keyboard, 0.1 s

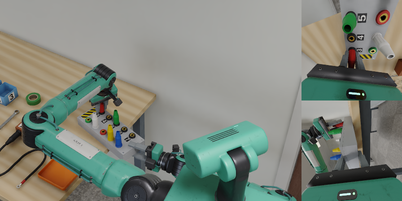R -75 1416 1274, -90 1 44, 1 100 0, 40. L -204 1372 1457, -13 97 21, -85 0 -53, 21. Camera 1438, 0 68 74, 100 0 0

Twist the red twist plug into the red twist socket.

R> x10 L> s1 q8 x21
